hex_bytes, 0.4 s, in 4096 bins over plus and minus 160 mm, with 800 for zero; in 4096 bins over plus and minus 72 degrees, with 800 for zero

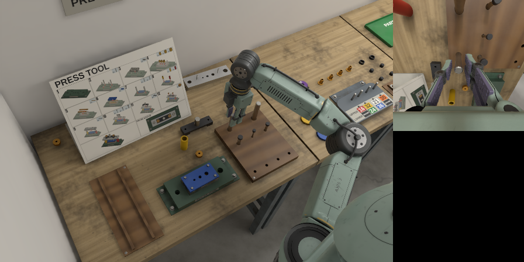R 188 973 745, 0 100 0, 53 0 -85, 28. Base. Camera 1931, 5 82 57, 100 -6 0

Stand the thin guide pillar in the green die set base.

800800800800800800FFF800800800
